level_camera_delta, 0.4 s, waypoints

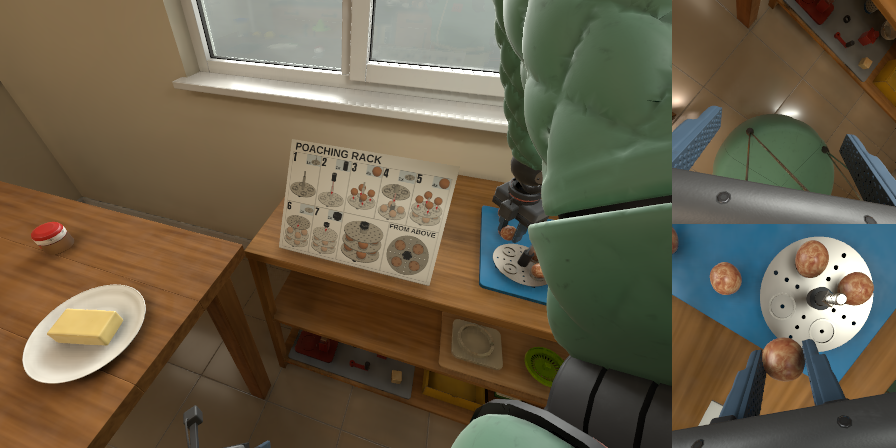R 434 524 541, 17 98 7, 41 0 -91, 35. L -195 747 132, 12 93 35, 97 -18 14, 110. Base. Camera 1438, 0 68 73, 100 0 0

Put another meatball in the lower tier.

R518532456500500501498 L501500500500500500500 B500500501
